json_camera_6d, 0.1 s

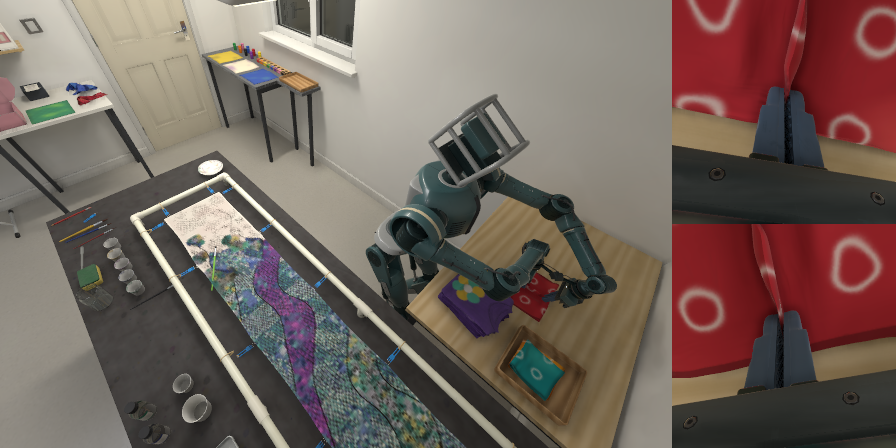R 791 254 1147, 17 77 61, -70 53 -48, 3. L 859 303 1109, -23 46 86, 70 -53 47, 3. Base. Camera 1830, 3 -64 -76
{"right": {"position": [0.791, 0.254, 1.147], "rotation": [0.693, 0.347, -0.632, -0.700, 0.532, -0.476], "gripper": 0.003}, "left": {"position": [0.859, 0.303, 1.109], "rotation": [-0.677, -0.708, 0.202, 0.700, -0.534, 0.474], "gripper": 0.003}, "base": [0.000, 0.000, 0.000]}

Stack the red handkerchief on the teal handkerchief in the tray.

{"right": {"position": [0.792, 0.248, 1.141], "rotation": [0.693, 0.349, -0.631, -0.701, 0.531, -0.476], "gripper": 0.002}, "left": {"position": [0.860, 0.298, 1.103], "rotation": [-0.678, -0.707, 0.202, 0.700, -0.535, 0.473], "gripper": 0.000}, "base": [0.000, 0.000, 0.000]}
